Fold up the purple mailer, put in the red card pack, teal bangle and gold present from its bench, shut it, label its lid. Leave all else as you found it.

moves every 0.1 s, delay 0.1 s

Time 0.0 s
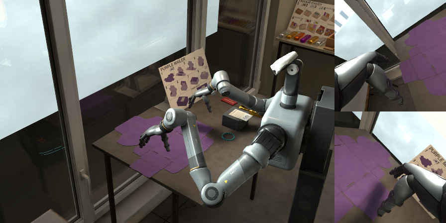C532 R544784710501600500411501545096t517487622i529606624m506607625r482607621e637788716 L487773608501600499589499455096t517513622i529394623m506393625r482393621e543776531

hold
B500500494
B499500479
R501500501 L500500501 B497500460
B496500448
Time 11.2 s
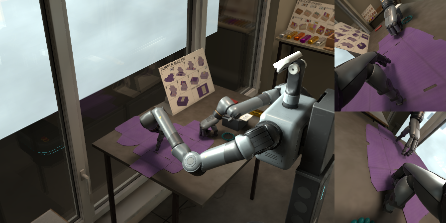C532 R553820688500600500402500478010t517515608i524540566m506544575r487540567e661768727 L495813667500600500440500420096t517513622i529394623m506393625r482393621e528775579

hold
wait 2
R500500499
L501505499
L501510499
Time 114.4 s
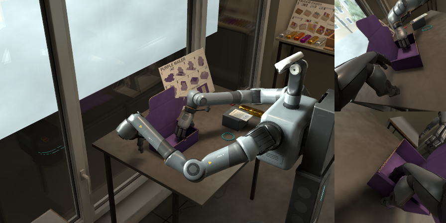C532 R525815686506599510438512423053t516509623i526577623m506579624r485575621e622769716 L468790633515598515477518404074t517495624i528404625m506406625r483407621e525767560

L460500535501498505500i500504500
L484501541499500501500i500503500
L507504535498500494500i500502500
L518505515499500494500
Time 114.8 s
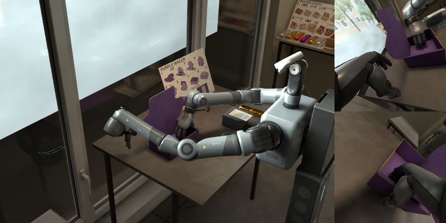C532 R525815686506599510438511423053t516509623i526577623m506579624r485575621e622769716 L455789644516597518483521404073t517498623i528408625m506408625r483408621e520755579

L520504495
L521504486501499501500
L522503488501500503500
L525503494501501505500
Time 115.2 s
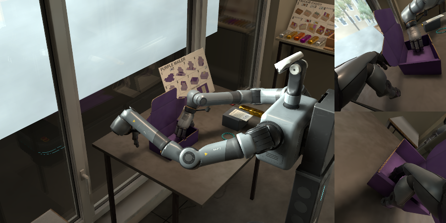C532 R525815686506599510438512423053t516509623i526577623m506579624r485575621e622769716 L465789644519596518485521404073t517498623i528408625m506408625r483408621e523765570

L526503500501501506500e513518468
L526503507502501506500
L525502513502500507500i500498499
L524501518500499505500
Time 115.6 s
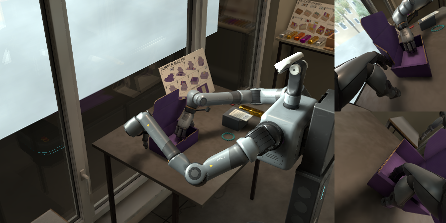C532 R525815686506599510438512423053t516509623i526577623m506579624r485575621e622769716 L477789643510597520483522404072t517498623i527411625m506408625r483408621e528773557

L522501520499498503500i500497499
L520501521498496501500
L518502523498493500500i500499500
L511502527498487500500i500500501m500498500
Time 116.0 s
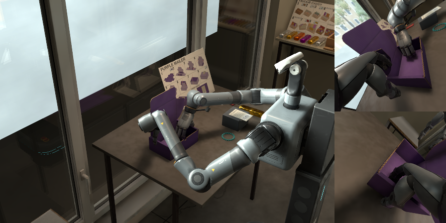C532 R525815686506599510438512423053t516509623i526577623m506579624r485575621e622769716 L487788650503598520486520403072t517498623i528408624m506410625r483408621e531777554

L504503530499482499500m500498500
L497504531500480499500i500501500
L492506531500480500500i500501500r500497499
L487509530500483500500r500496499
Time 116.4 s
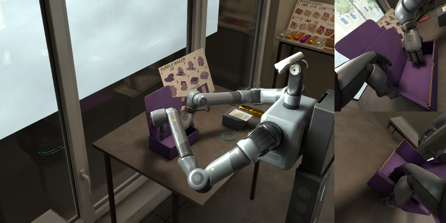C532 R525815686506599510437512423054t516509623i526577623m506579624r485575621e621769716 L491788660498598519510519402073t517498623i528408625m506408625r484411621e532779557

L484512526500488500500
L487511517499494500500r499493500
Lr499492500
Lr499491500
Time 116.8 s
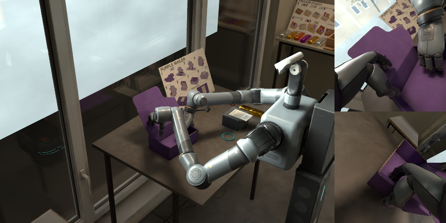C532 R525815686505599511437512423054t517509623i526578623m506580624r485575621e621769716 L488790669494598518528519406072t517498623i528409625m506409625r484413621e531780564

L496505502r499490500
L505502495499502499500r499489500
L516499487497505499500r499489500
L525497479496507499500
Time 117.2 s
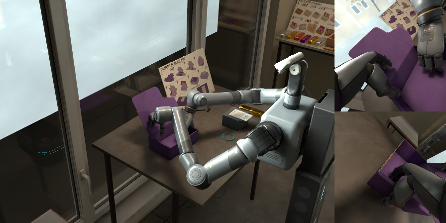C532 R525815686505599511437512423054t517509623i526578623m506580624r485575621e622769716 L489790668494598518527519406073t517498623i528409625m506408625r483409621e532780563

L528495473495509498500
L523495472491516498500r500499500
L515497476488521498500r500501500
L507498482489521499500r500503500
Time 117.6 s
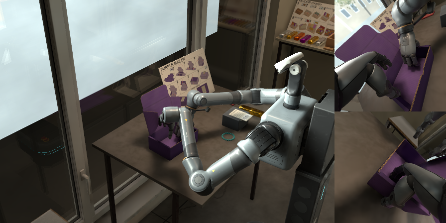C532 R525815686505599511437512423054t517509623i526578623m506580624r485575621e622769716 L502786657497599511513512401073t517498623i528409625m506408625r483402621e533779553

L501500487491517499500r500505500
L497501494495509499500r500505500
hold
Lr500502500
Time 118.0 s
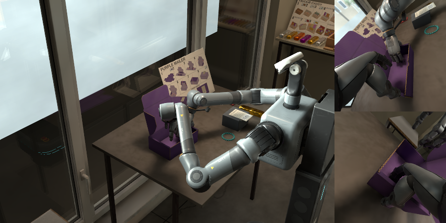C532 R525815686505599511437512423054t517509623i526578623m506580624r485575621e622769716 L505785651499600500489500401073t517498623i528409625m506408625r483407621e530774553

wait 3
L497502502
hold
L497502502
hold
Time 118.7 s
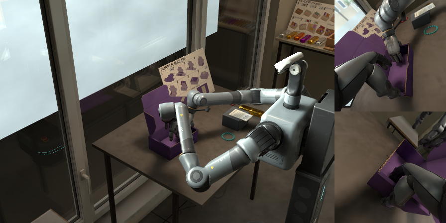C532 R525815686505599511437512423054t517509623i526578623m506580624r485575621e622769716 L505785650499600500489500401073t517498623i528409625m506408625r483408621e530774553

hold
R501517503503502498500t500502501i500504502m500502501r500502500 L497511512500503499500t500505500i500495500m500495500r500495500
R501510504501503499500t500498501i501508502m500506501r499508500 L497521522500505499500t500510500i501492500m500490500r499491500
R500500504500505500500t500495500i501512501m500510500r499514500 L498530528499506499500i501492500r499491500
R499486504499506501500t501494500i501513500m500510500r499514500 L500537528499507499500i501494500
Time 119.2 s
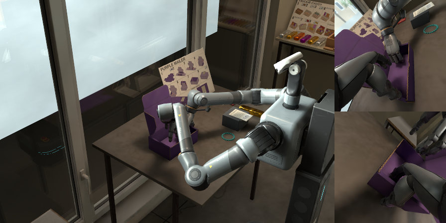C532 R525815687505599509435510425057t516508624i526579625m506583625r484580621e623770717 L505790656500600500484500401087t517505623i528402625m506401625r483402621e530775556

R495465502499508502500t500495500i501511500m500507500 L501543519t500502500
R495449503498510503500i500504500m500503500 L501546507501502501500
R502450510496512503500t500499500i500501500 L502541500
R512462520494513503500 L501532499
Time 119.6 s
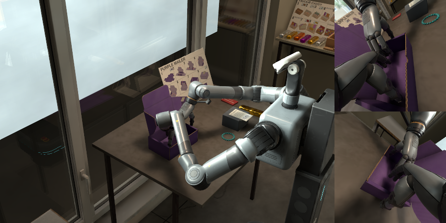C532 R524799688503600505425505434073t517502624i528592625m506592625r483591621e624766719 L505809663501600499478499402094t517509623i529398625m506398625r483399621e531780562

R524478534492515504500 L500518501
R534490544490517504500 L501506501500500500500
R539495547489518505500
R539495544489517505500e557503508
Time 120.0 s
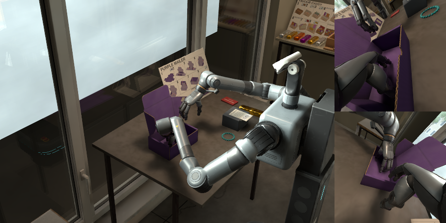C532 R534790703497600492412493453073t517502624i528591625m506592624r483591621e639766725 L505815663501600500478500402094t517509623i529398625m506398625r483399621e533782561

R532496537491514504500e547500504
R522498527493510502500e532499501 L499501499
R511500515496505501500
hold
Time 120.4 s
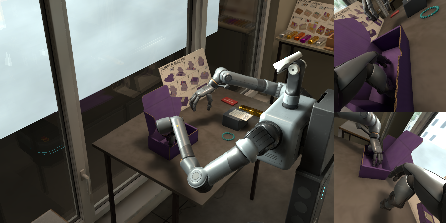C532 R546789717489598481405484472073t517502624i528591625m506592624r483591621e659767727 L505815663501600500478500402094t517509623i529398625m506398625r483399621e533782561

hold
hold
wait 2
R501500500 L501500500
L502499499
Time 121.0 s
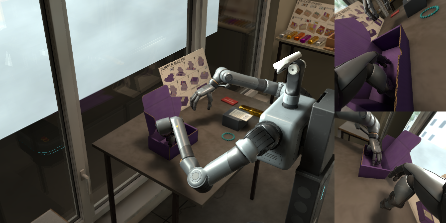C532 R547789718488598481405483472073t517502624i528591625m506592624r483591621e660767727 L505815663501600500478500402094t517509623i529398625m506398625r483399621e534782561

R502500500500501500500 L503498499
L502498499
hold
hold
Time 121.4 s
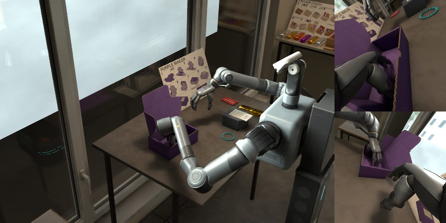C532 R547789718488598481405483473073t517502624i528591625m506592624r483591621e661767727 L506814662501600500478500402094t517509623i529398625m506398625r483399621e534782560

R500500500
hold
L501503500
L501506500
L500507500
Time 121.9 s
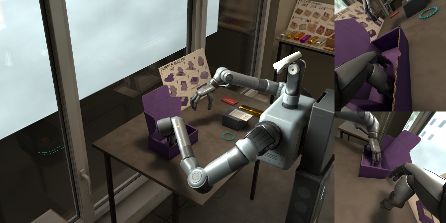C532 R547789718488598481405483473073t517502624i528591625m506592624r483591621e661767727 L506815662501600500478500402094t517509623i529398625m506398625r483399621e534783560

L499507500
L499508499
L499510499
hold
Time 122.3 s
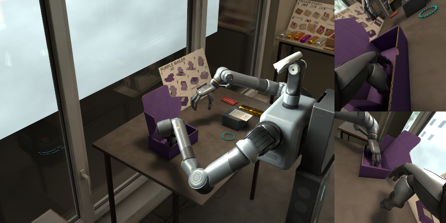C532 R547788717488598481405483473073t517502624i528591625m506592624r483591621e661767727 L506816662500600501478501402094t517509623i529398625m506398624r483399621e534783560

L499510499m500499501
L499510500t500499500
hold
R498501502
R492501507499499501500 L499511499
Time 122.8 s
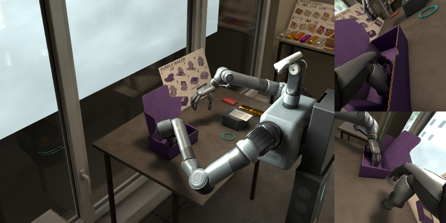C532 R548788717488598481405483473073t517502624i528591625m506592624r483591621e661767727 L506816663500600502478502402095t517510623i529398625m506399624r483399621e535784560

R483500514499499503500 L499513499t501497501m500498502
R469498526502500504500 L499515500
R457497535505500504500 L499516499m500497502
R455499518501500501500 L499517499t501496501
